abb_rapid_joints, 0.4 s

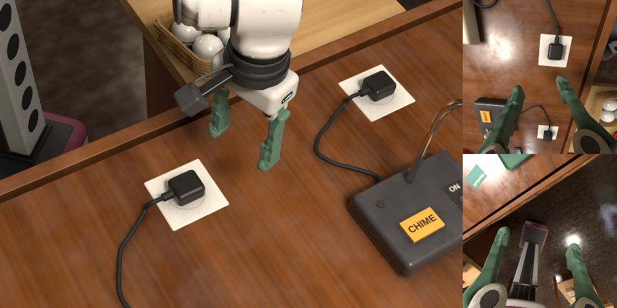R joints 108 3 13 -157 115 -155, 527 35 306, 0 0 -100, 0 -100 0, 100. L joints -27 108 78 117 -65 -48, 278 644 119, 6 -1 -100, -43 -90 -1, 58. Torso joints 742. Camera 776 714 793, -57 -10 -81, -24 97 6
T_ROB_R: MoveAbsJ [108.4,2.6,13.1,-156.6,114.7,-154.8], vmax, fine, tool0;
T_ROB_R: g_MoveTo 100.0;
T_ROB_L: MoveAbsJ [-27.5,107.5,77.7,116.9,-65.5,-47.5], vmax, fine, tool0;
T_ROB_L: g_MoveTo 58.4;
Set_torso [742.0];

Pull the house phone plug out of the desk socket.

T_ROB_R: MoveAbsJ [108.5,2.5,12.9,-156.5,114.5,-154.9], vmax, fine, tool0;
T_ROB_L: MoveAbsJ [-28.9,104.4,88.8,113.6,-58.3,-54.0], vmax, fine, tool0;
